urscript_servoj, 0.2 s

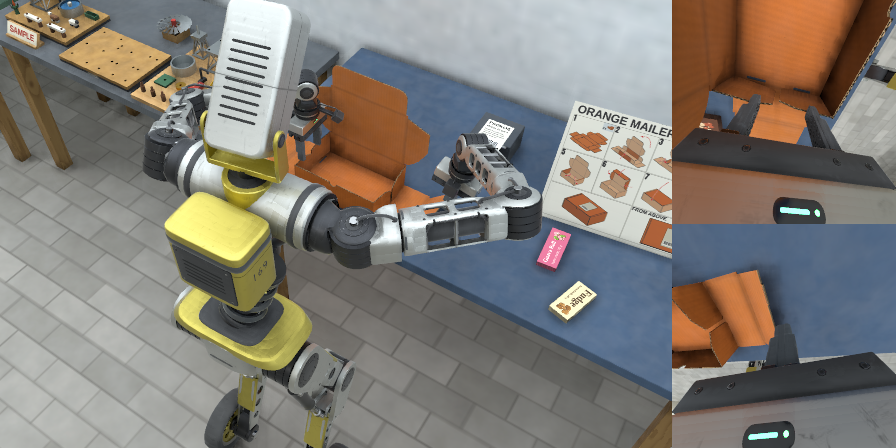R joints 99 55 -115 98 101 -65 42, 453 -255 97, 1 17 -98, -7 -98 -17, 0. L joints 64 34 -69 92 69 -97 -40, 472 156 83, 0 0 -100, -100 5 0, 63. Torso joints 415. Base. Camera -628 -593 1285, 56 34 -75, 51 -86 -1
servoj([1.7360, 0.9657, -2.0124, 1.7139, 1.7629, -1.1388, 0.7370]) # right
rq_move(255) # right
servoj([1.1246, 0.5977, -1.1990, 1.6133, 1.2055, -1.6861, -0.6919]) # left
rq_move(109) # left
set_torso([0.415])
set_base([0.000, 0.000, 0.0000])

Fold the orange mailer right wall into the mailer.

servoj([1.6344, 0.9483, -2.0088, 1.6651, 1.7518, -1.0440, 0.6977]) # right
servoj([1.1132, 0.5913, -1.2082, 1.5943, 1.1973, -1.6697, -0.7021]) # left
rq_move(107) # left
